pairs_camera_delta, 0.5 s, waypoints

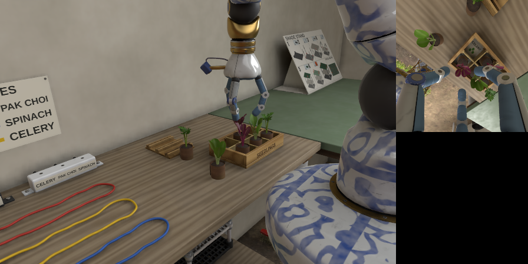R 113 -54 771, 4 92 38, 51 -34 79, 54, tips 0 -35 147, 30 17 146, -30 18 147. Base. Camera 1186, -5 -93 -37

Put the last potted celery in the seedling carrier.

position x=-98 y=+1 z=-25 rotation rx=-0.3 ry=-3.8 rz=-2.4 grip=+1 thumb thumb_x=+0 thumb_y=+0 thumb_z=+0 index index_x=+0 index_y=+0 index_z=+0 middle middle_x=+0 middle_y=+0 middle_z=+0 | base forward=+0 left=+0 turn_left=+0.0
